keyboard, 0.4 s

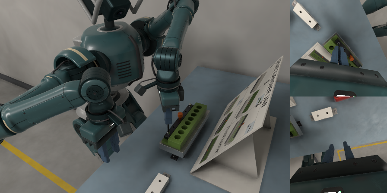R -120 432 395, 0 100 0, -55 0 -84, 30. L 45 445 537, 0 100 1, -7 -1 100, 5. Base. Camera 586, -4 55 83, 100 6 0

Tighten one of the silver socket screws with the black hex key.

L> r1 e49 j1 x5
